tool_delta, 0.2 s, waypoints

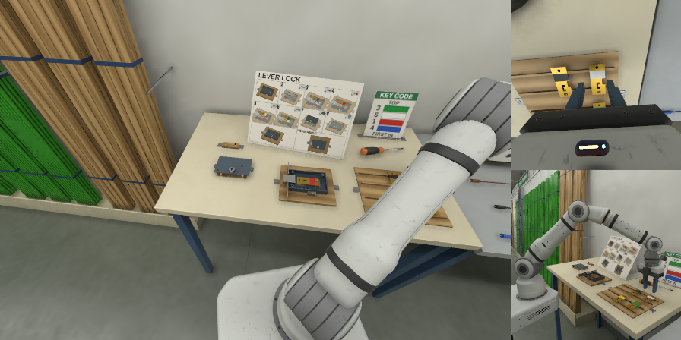R 608 558 489, 0 100 0, 99 0 -13, 42. Base. Camera 1506, 0 75 66, 100 0 0

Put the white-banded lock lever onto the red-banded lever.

R500501511499500499500 B500500500
